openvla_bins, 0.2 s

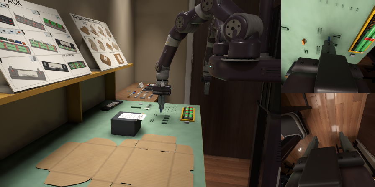R 499 -13 1658, -1 98 22, 22 -21 95, 72. L 116 75 1220, -1 98 20, 97 6 -23, 5. Base. Camera 384, 1 -98 -21

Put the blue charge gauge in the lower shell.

128 128 128 128 128 128 195 158 123 146 128 128 128 0 128 128 128
